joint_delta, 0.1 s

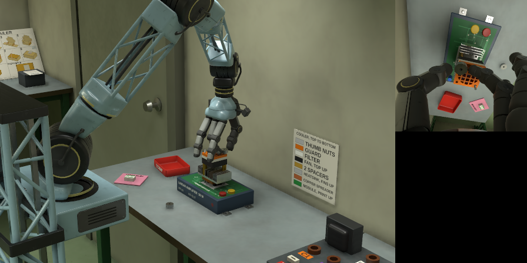R joints 33 36 53 110 -37 52 -149, 664 79 184, 1 0 -100, -99 -13 -1, 30, tips 0 -29 175, 30 96 175, 0 24 177, -30 95 175. Torso joints 546. Camera -611 -1433 896, 58 75 -32, 79 -61 0

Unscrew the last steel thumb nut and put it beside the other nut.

R490492485499512495550501t500500501i500516491m500502501r500519490
